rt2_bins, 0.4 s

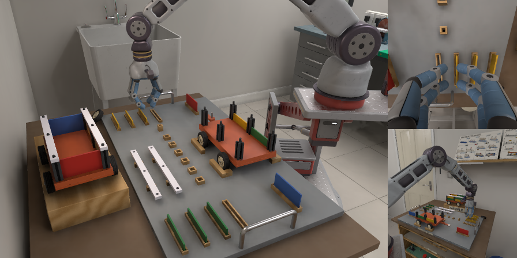R 344 -653 86, 1 1 -100, 49 -87 0, 16, tips 18 -16 146, 18 16 146, -18 16 146, -18 -15 146. Base. Camera 1342 -412 546, -87 -7 -48, -8 100 1

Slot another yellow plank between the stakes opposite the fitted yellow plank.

0 125 119 117 128 129 128 222 128 128 128 128 128 128 128 128 128 128 128 128 128 128 128
